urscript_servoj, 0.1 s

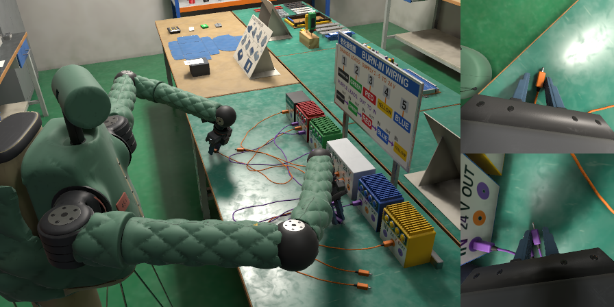R joints 89 10 -99 87 70 -97 131, 817 100 17, 25 -34 -90, -81 -58 0, 23. L joints 98 101 -110 133 76 -107 170, 386 605 16, -31 28 -91, 68 73 0, 31. Torso joints 553. Camera 517 -1076 1024, -3 85 -52, 100 -1 -7
servoj([1.5583, 0.1817, -1.7246, 1.5192, 1.2300, -1.6992, 2.2936]) # right
rq_move(202) # right
servoj([1.7188, 1.7548, -1.9160, 2.3176, 1.3337, -1.8662, 2.9643]) # left
rq_move(184) # left
set_torso([0.553])

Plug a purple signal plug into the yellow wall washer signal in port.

servoj([1.5592, 0.1822, -1.7250, 1.5214, 1.2290, -1.6978, 2.2864]) # right
rq_move(255) # right
servoj([1.7188, 1.7556, -1.9156, 2.3174, 1.3348, -1.8669, 2.9631]) # left
rq_move(255) # left
